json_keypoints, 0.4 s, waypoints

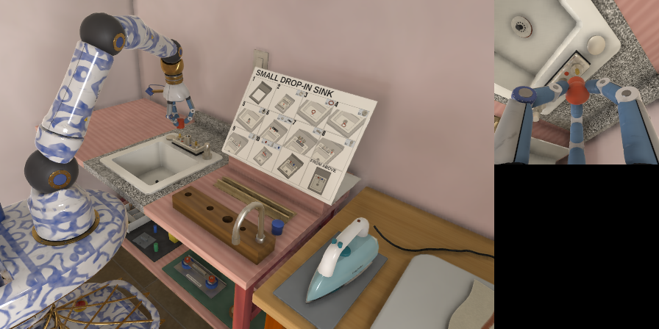R 552 125 835, 12 2 -99, 97 22 12, 26, tips 0 -20 146, 19 11 146, -18 11 145. Base. Camera -183 -779 1340, 68 53 -51, 65 -76 6
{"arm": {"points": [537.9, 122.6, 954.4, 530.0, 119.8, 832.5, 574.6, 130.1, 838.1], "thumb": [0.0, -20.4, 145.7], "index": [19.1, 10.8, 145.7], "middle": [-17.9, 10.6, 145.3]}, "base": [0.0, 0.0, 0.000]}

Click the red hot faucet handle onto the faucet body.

{"arm": {"points": [543.8, 131.3, 937.9, 542.1, 130.1, 816.9, 572.2, 138.2, 820.4], "thumb": [0.0, 1.9, 133.5], "index": [-7.8, -5.4, 128.3], "middle": [7.5, -4.4, 128.8]}}
